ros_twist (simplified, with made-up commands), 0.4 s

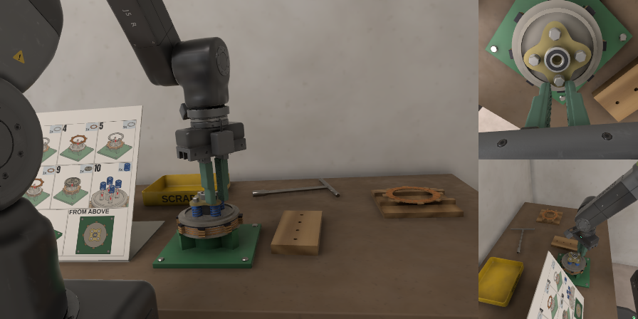R 412 -148 929, 0 0 -100, 71 -70 0, 15. Base. Camera -218 -307 1128, 96 17 -21, 16 -98 -8

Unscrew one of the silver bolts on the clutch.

twist: {linear: {x: 0.036, y: 0.006, z: 0.000}, angular: {x: 0.00, y: 0.00, z: 0.00}}
gripper: {position: 0.014}
cmd_vel: {linear: {x: 0.000, y: 0.000}, angular: {z: 0.001}}
